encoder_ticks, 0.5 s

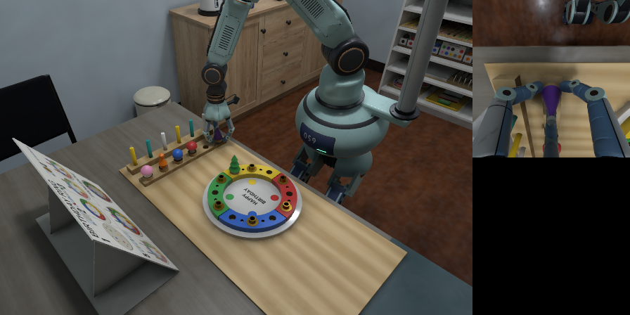R joints 36 30 123 16 20 -110, 297 -243 37, 0 0 -100, 51 86 0, 32, tips 0 -23 147, 21 12 147, -21 12 147. Torso joints 236. Base. Camera 934 518 744, -54 -56 -63, -72 69 0
2460,2390,3443,2234,2281,792,32,0,-23,147,21,12,147,-21,12,147,236,0,0,2048

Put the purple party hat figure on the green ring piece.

2459,2384,3445,2230,2286,797,11,0,-14,143,9,6,142,-9,6,142,236,0,0,2048
